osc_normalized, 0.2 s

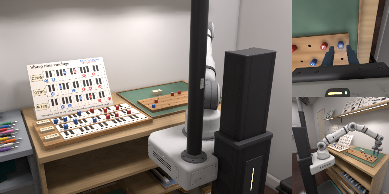R 607 -419 69, -1 1 -100, -1 -100 -1, 31. Base. Camera -757 701 586, 83 -45 -33, -48 -88 -2

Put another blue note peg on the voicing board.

[0.002, -0.006, -0.018, -0.001, -0.004, 0.001, 0.43, 0.000, 0.000, 0.000]
